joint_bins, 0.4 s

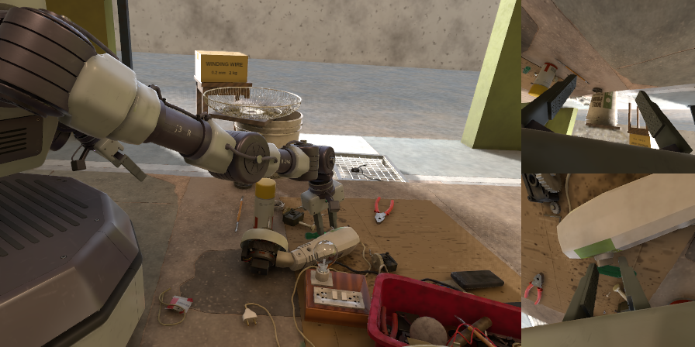R joints 54 11 -5 27 -5 -69 -62, 704 -350 48, 19 -17 -97, -86 44 -25, 34. L joints 10 25 -40 144 0 -106 40, 415 122 194, 61 -3 -79, 11 99 4, 104. Torso joints 23. Camera -155 -673 588, 77 50 -39, 56 -82 6

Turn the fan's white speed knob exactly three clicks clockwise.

128 128 128 128 128 128 128 1 128 128 128 128 128 128 128 255 128
